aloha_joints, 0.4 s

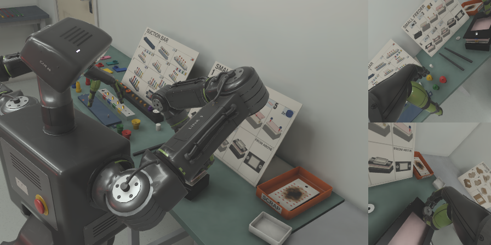R joints 121 10 -116 109 103 -98 163, 397 -85 909, 1 0 -100, 27 -96 0, 20, tips 13 28 124, 24 63 124, 6 63 125, -10 43 56, -22 42 51. L joints 99 91 -80 126 94 -69 12, 380 330 966, 0 0 -100, -90 43 0, 96, tips 15 9 124, 21 -103 125, 4 -102 125, -12 -103 122, -28 -102 104. Torso joints 318. Base. Camera -315 -624 1563, 66 56 -50, 67 -74 5
[1.721, 1.587, -1.390, 2.201, 1.637, -1.207, 0.203, 1.00, 0.015, 0.009, 0.124, 0.021, -0.103, 0.125, 0.004, -0.102, 0.125, -0.012, -0.103, 0.122, -0.028, -0.102, 0.104, 2.103, 0.166, -2.031, 1.899, 1.796, -1.716, 2.843, 0.21, 0.013, 0.028, 0.124, 0.024, 0.063, 0.124, 0.006, 0.063, 0.125, -0.010, 0.043, 0.056, -0.022, 0.042, 0.051, 0.318, 0.000, 0.000, 0.000]

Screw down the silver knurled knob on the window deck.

[1.721, 1.587, -1.390, 2.202, 1.637, -1.207, 0.203, 1.00, 0.015, 0.009, 0.124, 0.021, -0.103, 0.125, 0.004, -0.102, 0.125, -0.012, -0.103, 0.122, -0.028, -0.103, 0.104, 2.073, 0.144, -2.036, 1.782, 1.928, -1.769, 2.990, 0.05, 0.017, 0.051, 0.116, 0.022, 0.055, 0.122, 0.006, 0.054, 0.121, -0.010, 0.042, 0.056, -0.021, 0.041, 0.051, 0.318, 0.000, 0.000, 0.000]
